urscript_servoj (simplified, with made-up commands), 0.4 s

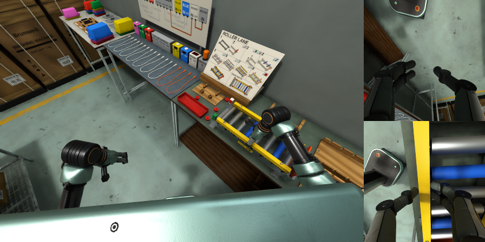R joints -4 39 109 38 -100 62, 398 -395 80, 2 -2 -100, 64 -77 2, 23, tips 0 -20 145, 12 20 146, -12 20 147. L joints -19 19 140 17 -107 -66, 331 269 130, 21 0 -98, -15 99 -3, 36, tips 0 27 145, 12 -26 146, -12 -26 147. Torso joints 891. Base. Camera 123 -7 731, 56 -4 -83, -8 -100 0
right: servoj([-0.0714, 0.6722, 1.9037, 0.6647, -1.7463, 1.0785])
right: rq_move(209)
right: set_thumb([0.000, -0.020, 0.145])
right: set_index([0.012, 0.020, 0.146])
right: set_middle([-0.012, 0.020, 0.147])
left: servoj([-0.3352, 0.3296, 2.4436, 0.2915, -1.8631, -1.1523])
left: rq_move(182)
left: set_thumb([0.000, 0.027, 0.145])
left: set_index([0.012, -0.026, 0.146])
left: set_middle([-0.012, -0.026, 0.147])
set_torso([0.891])
set_base([0.000, 0.000, 0.0000])

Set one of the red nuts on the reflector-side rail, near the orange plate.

right: servoj([0.0920, 0.5485, 1.9061, 0.5743, -1.9334, 1.0967])
right: rq_move(180)
right: set_thumb([0.000, -0.027, 0.146])
right: set_index([0.012, 0.026, 0.146])
right: set_middle([-0.012, 0.027, 0.147])
left: servoj([-0.3322, 0.3372, 2.4388, 0.2997, -1.8607, -1.1472])
set_base([0.000, 0.000, 0.0002])
